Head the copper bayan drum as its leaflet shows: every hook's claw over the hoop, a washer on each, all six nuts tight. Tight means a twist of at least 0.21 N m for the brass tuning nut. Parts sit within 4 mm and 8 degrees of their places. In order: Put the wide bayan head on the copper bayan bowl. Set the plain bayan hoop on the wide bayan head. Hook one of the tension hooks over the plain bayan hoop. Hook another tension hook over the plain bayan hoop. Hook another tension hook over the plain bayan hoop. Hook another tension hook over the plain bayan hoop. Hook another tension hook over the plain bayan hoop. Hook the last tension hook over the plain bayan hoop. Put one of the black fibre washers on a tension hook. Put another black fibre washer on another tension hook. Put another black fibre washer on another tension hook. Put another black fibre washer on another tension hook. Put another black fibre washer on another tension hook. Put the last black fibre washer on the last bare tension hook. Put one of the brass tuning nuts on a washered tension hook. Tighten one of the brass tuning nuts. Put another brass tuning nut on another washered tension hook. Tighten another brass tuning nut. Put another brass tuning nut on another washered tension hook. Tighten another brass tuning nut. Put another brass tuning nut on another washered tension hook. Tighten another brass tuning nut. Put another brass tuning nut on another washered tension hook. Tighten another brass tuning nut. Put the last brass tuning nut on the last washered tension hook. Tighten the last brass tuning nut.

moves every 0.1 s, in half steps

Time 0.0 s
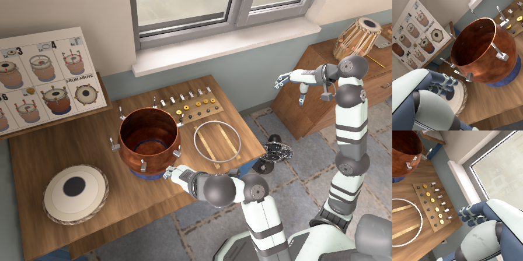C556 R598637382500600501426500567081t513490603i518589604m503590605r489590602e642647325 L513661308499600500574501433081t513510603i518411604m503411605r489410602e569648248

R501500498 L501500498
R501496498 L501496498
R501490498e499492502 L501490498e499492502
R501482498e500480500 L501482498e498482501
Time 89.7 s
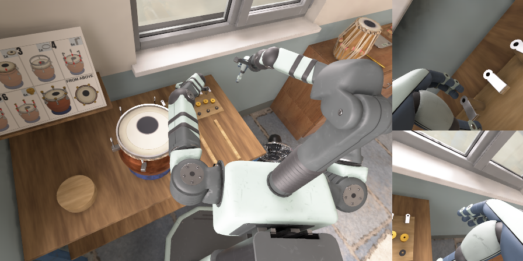C556 R571673441477597505523500597081t513490603i517589604m503590605r489590602e619605363 L513735456500600500548500412046t513490605i520432605m505432605r492466556e508652375

L501514498
Lt500495500i500505500m500505500
L501500496t500496500i500505500m500505500
Lt500496500i500505500m500505500
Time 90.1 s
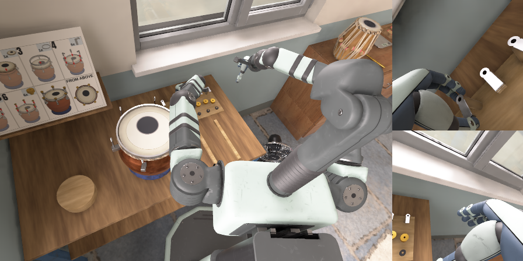C556 R571673441477597505522500597081t513490603i517589604m503590605r489590602e619605363 L513736456500600500548500412034t513485605i520438605m505438605r492466556e509654375

Lt500496500i500505500m500505500
Lt500499500i500501500m500501500
Lt500494499i499502500m500502499r500500499
L501496496t501489498i499503499m500504498r500500498
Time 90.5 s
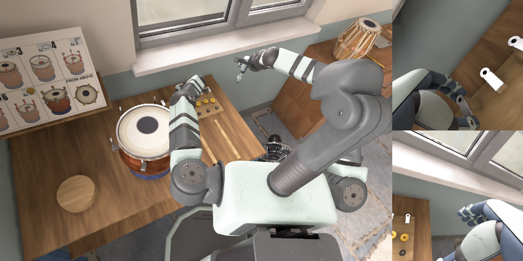C556 R571673441477597505523500597081t513490603i517589604m503590605r489590602e619605363 L513736456500600500548500412033t513485605i520439606m505439605r492466555e509654375

L501482496t501487497i499505499m500505498r500500497
L501464496
L499450496t500488498i499507499m500507499r500500498
L498442494r500500498
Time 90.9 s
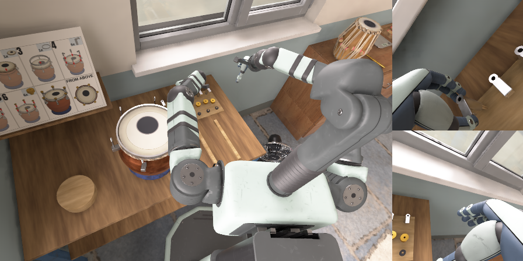C556 R571673441477597505522500597081t513490603i517589604m503590605r489590602e619605363 L513729456500600500548500412031t513483604i520439605m505439605r492466552e507649375

L501440487501506502500m500507498r500500498
L500440477500512500500e455458493
L497440464500522500500r500500498e436450486
L495436450500532500500e423440473
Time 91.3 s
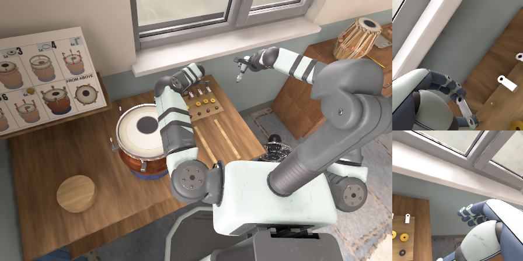C556 R571673441477597505522500597081t513490603i517589604m503590605r489590602e620605363 L513716450499600501536501407031t512484605i520440605m505440605r492466550e497638373

L496426431500542500500
L497416418498552499500r500499498
L498410412498558499500
L497406410498558499500
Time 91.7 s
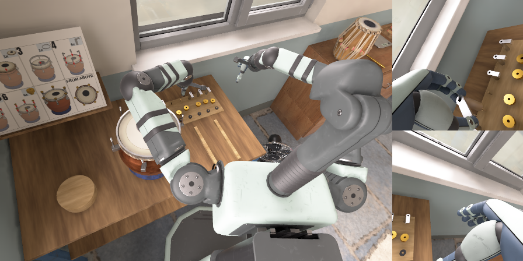C556 R571673441477597505522500597081t513490603i517589604m503590605r489590602e619605363 L512698433499600501498501400031t512484605i520440605m505440605r492466548e475623360

L497404410498560499500
L497406410500560500500t501487498r500499499e428480415
L497406410500560500500e438490419
L497406410498560499500
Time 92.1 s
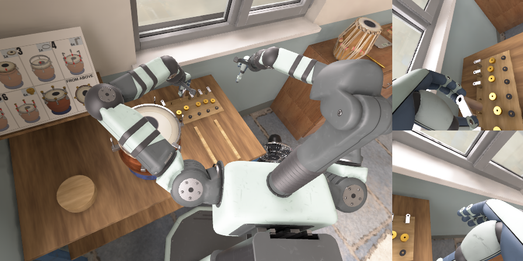C556 R571673441477597505522500597081t513490603i517589604m503590605r489590602e619605363 L511678413499600501455501411031t512484605i520440606m505440605r492465547e459618340

L498410412498558499500
L499420416498554501500
L498434422498550501500
L498452428498544499500
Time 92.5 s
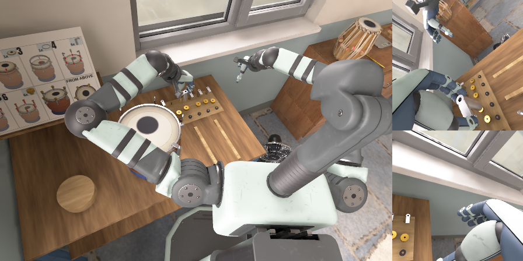C556 R571673441477597505522500597081t513490603i517589604m503590605r489590602e619605363 L510663396500600501424501434031t512484605i520440606m505440605r492464547e452617327

L497478435498536499500
L498502445498528501500
L500516461498520501500
L500520477498510501500
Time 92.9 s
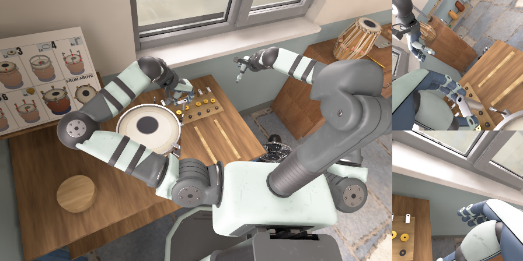C556 R571673441477597505522500597081t513490603i517589604m503590605r489590602e619605364 L509664386500600501414500450031t512484605i520440606m505440605r492464547e449621321

L501514489498504501500
hold
hold
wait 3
L504498499
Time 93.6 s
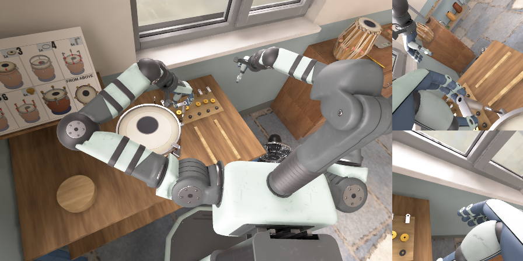C556 R571673441477597505523500597081t513490603i517589604m503590605r489590602e619605364 L509665385500600500413500450031t512484605i520440606m505440605r492464547e448622321

hold
hold
hold
L501500496
L500502492499500498500
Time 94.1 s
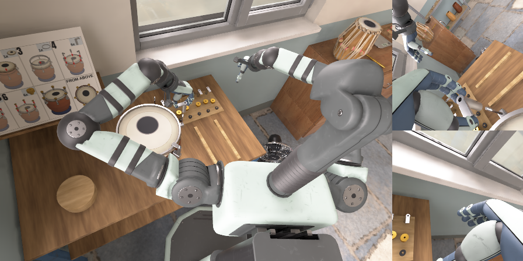C556 R571673441477597505523500597081t513490603i517589604m503590605r489590602e619605364 L509665385500600500413500450031t512484605i520440606m505440605r492464547e448622321

L497504490
L497504488499500498500
L497502488498500499500
L500504492
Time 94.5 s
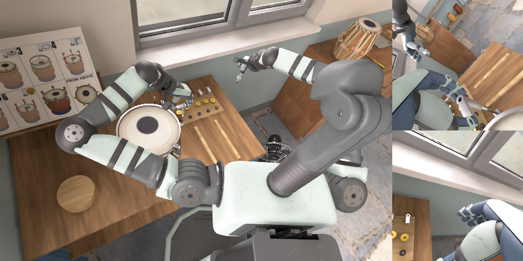C556 R571673441477597505522500597081t513490603i517589604m503590605r489590602e619605364 L508666383501600499413500450031t512484605i520440606m505440605r492464547e447624319

L501504498
L502504501
L504504501
L504504501
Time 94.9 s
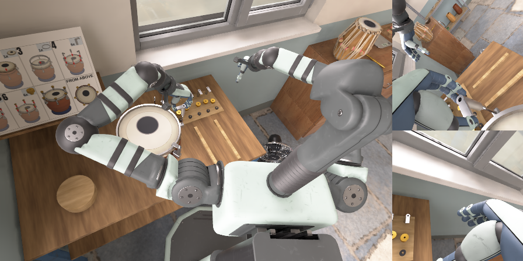C556 R571673441477597505523500597081t513490603i517589604m503590605r489590602e619605364 L508668384501600498413500450031t512484605i520440606m505440605r492464547e447624320

hold
L502500499
L504502499
L504504499
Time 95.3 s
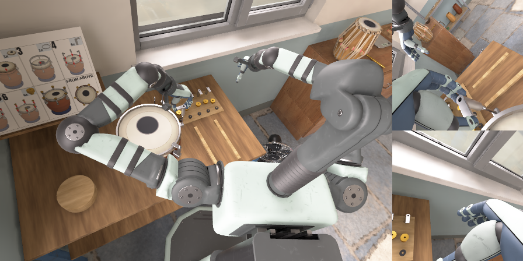C556 R571673441477597505523500597081t513490603i517589604m503590605r489590602e619605364 L509669384501600498413500450031t512484605i520440606m505440605r492464547e447624320

L503504497
L501504498
hold
hold
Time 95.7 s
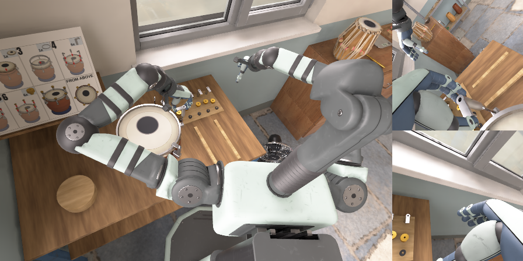C556 R571673441477597505523500597081t513490603i517589604m503590605r489590602e619605364 L509670384501600498413500450031t512484605i520440606m505440605r492464547e447624320

hold
L503510495
L501524496
L501538498
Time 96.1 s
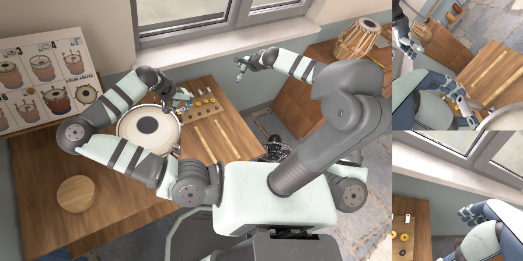C556 R571673441477597505523500597081t513490603i517589604m503590605r489590602e619605364 L509674384501600498413500450031t512484605i520440606m505440605r492464547e447626320

L501544498500498500500
L501542498
L503538497
L503530497
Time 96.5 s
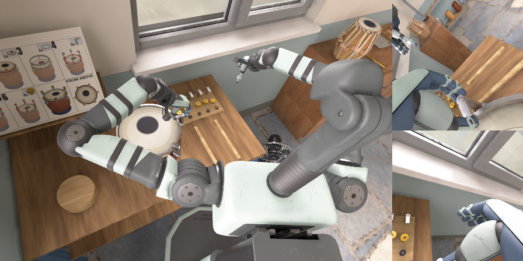C556 R571673441477597505522500597081t513490603i517589604m503590605r489590602e619605364 L509683384501600498414500450031t512484605i520440606m505440605r492464547e446629320

L501520498
L501508498
Lt502487497i500506498m499505499r500499500
hold
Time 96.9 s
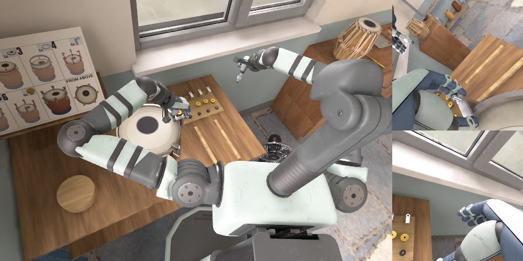C556 R571673441477597505522500597081t513490603i517589604m503590605r489590602e619605364 L509685384501600498414500450031t513483605i520440605m505440605r492464547e446630320

L501498498
Lt501491498i499505499m500504499
Lt500497500i499501500m501502500
Lt499501500i500499500m501500500
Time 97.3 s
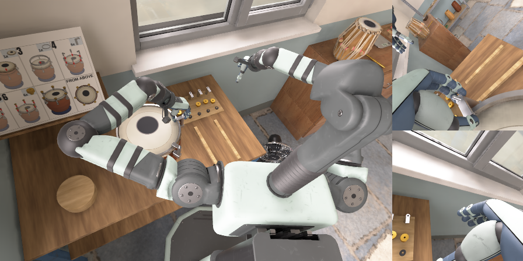C556 R571673441477597505523500597081t513490603i517589604m503590605r489590602e619605364 L509685384501600498414500450032t514484605i521440605m505439606r492464547e446630320

Lt499501500i500499500
Lt499501500i500499500m500499499
Lt500501500i500498500
Lt500503500i499496500m500497500
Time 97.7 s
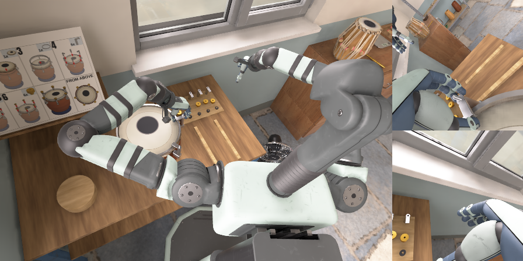C556 R571673441477597505523500597081t513490603i517589604m503590605r489590602e619605364 L509685384501600498414500450035t513486605i521438605m505438605r492464547e446630320

Lt500505500i499494500m500494500r500501502
Lt500503500m500495500r500502505
Lr500502506
L503496497r500502505
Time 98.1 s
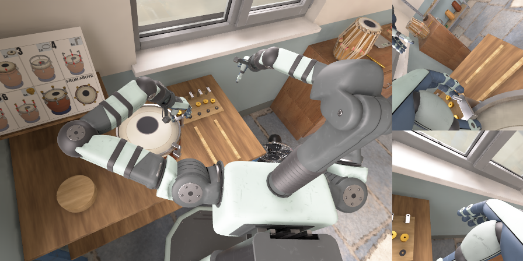C556 R571673441477597505522500597081t513490603i517589604m503590605r489590602e619605364 L509685384501600498414500450044t513489605i520433605m505433605r492466552e446630320

L501482498r500501504
L501466498t500499500
L501454498
L503448497
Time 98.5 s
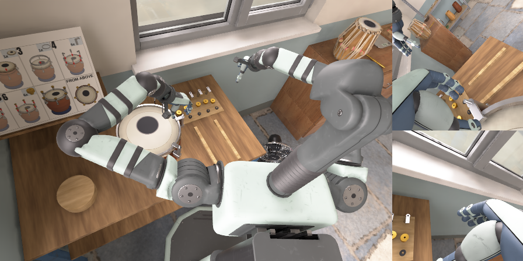C556 R571673441477597505523500597081t513490603i517589604m503590605r489590602e619605364 L508677384501600498414500450043t513489605i520433605m505433605r492467555e446628320

L503452497
L501464498
L502480499
hold
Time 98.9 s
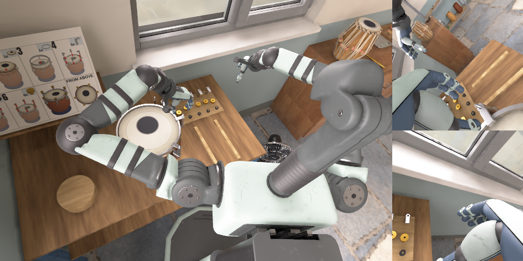C556 R571673441477597505523500597081t513490603i517589604m503590605r489590602e619605364 L509671384501600498414500450043t513488605i520433605m505433605r492467555e447625320

hold
hold
B500500502
B500499508
B500497516
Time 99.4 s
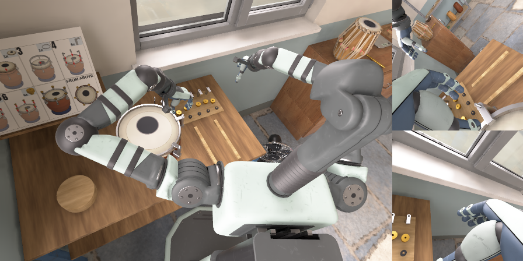C556 R570673441477597505522500598081t513490603i517589604m503590605r489590602e619605364 L508671384501600498414500449043t513488605i520433605m505433605r492466555e447625319

B499496525
B499495534
B499494543
B500492550
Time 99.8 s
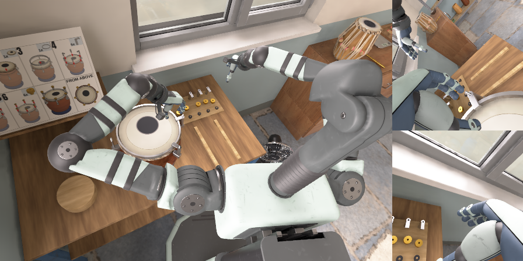C556 R557673440476597503512500599081t513490603i517589604m503590605r489590602e613605368 L501671377501600499419500441043t513488605i520433605m505433605r492466555e446625306

B500491557
B499491562
B499490568
B499489573
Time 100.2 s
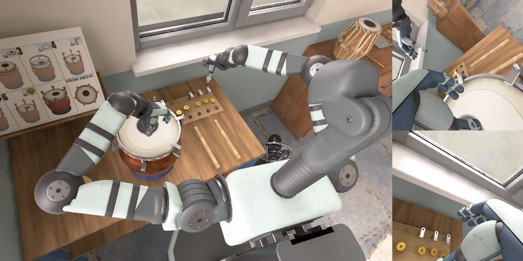C556 R532673435476597498493500600081t513490603i517589604m503590605r489590602e601605375 L489671362502600499432500427043t513488605i520433605m505433605r492466555e448625283

B499489577
B499488579
B500488580
B500488581
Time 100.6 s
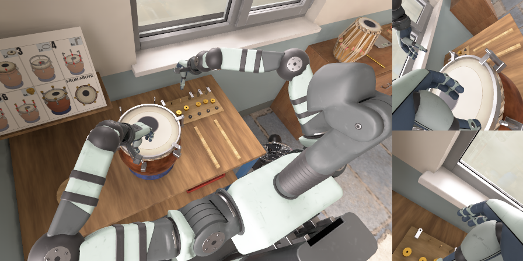C556 R502673422477597493470500595081t513490603i517589604m503590605r489590602e583605380 L477671341502600499451500413043t513488605i520433605m505433605r492466555e457625254

B499488582
B499488581
B499488579
B499489575
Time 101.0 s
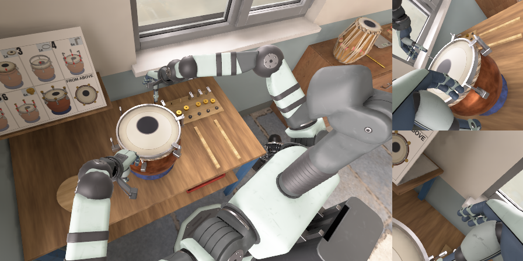C556 R476673401480597488447500585081t513490603i517589604m503590605r489590602e565605380 L471671317502600500474500403043t513488605i520433605m505433605r492466555e473625228

B499489571
B499490566
B499491561
B500492555
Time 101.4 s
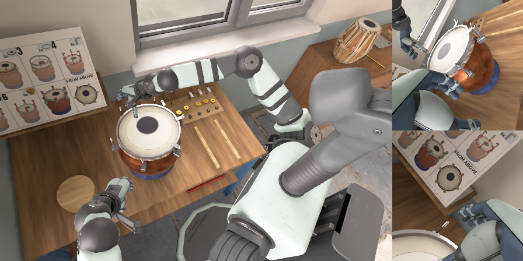C556 R458673380483597484431500573081t513490603i517589604m503590605r489590602e550605377 L471671296502600500494500400043t513488605i520433605m505433605r492466555e491625209

B500493548
B499494540
B499495531
B500496523
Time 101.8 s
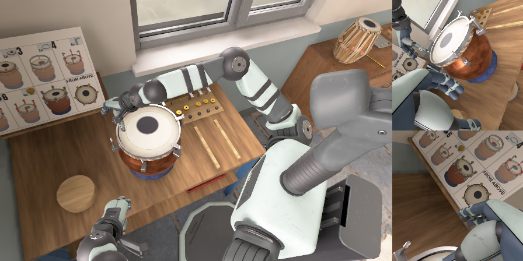C556 R450673365485597482423500563081t513490603i517589604m503590605r489590602e541605374 L473671284502600500507500400043t513488605i520433605m505433605r492466555e504625200

L504498501 B500498514
B500499506
hold
hold
